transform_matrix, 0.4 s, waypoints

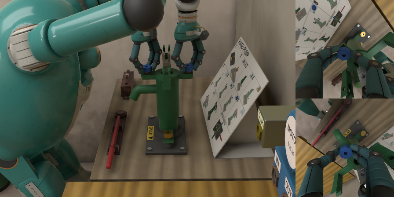R 338 -20 253, 1 1 -100, 66 75 1, 24, tips 0 -21 146, 12 20 146, -12 21 147. L 469 -20 253, 0 1 -100, -78 -62 -1, 24, tips 0 20 145, 12 -19 146, -12 -22 147. Base. Camera 437 -1281 757, -7 90 -44, 100 6 -4
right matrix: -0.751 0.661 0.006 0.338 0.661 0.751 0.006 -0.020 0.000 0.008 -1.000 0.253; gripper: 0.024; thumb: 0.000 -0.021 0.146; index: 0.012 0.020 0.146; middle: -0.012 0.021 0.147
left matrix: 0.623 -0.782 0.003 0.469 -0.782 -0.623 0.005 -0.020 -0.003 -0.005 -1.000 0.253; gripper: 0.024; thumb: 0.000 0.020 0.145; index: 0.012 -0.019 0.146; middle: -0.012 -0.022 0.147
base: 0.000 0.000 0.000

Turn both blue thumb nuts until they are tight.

right matrix: -0.766 0.643 0.005 0.339 0.643 0.766 0.006 -0.020 0.000 0.008 -1.000 0.253; gripper: 0.026; thumb: 0.000 -0.023 0.146; index: 0.012 0.022 0.146; middle: -0.012 0.023 0.147
left matrix: 0.644 -0.765 0.002 0.469 -0.765 -0.644 0.005 -0.019 -0.003 -0.005 -1.000 0.253; gripper: 0.025; thumb: 0.000 0.022 0.145; index: 0.012 -0.021 0.146; middle: -0.012 -0.023 0.147
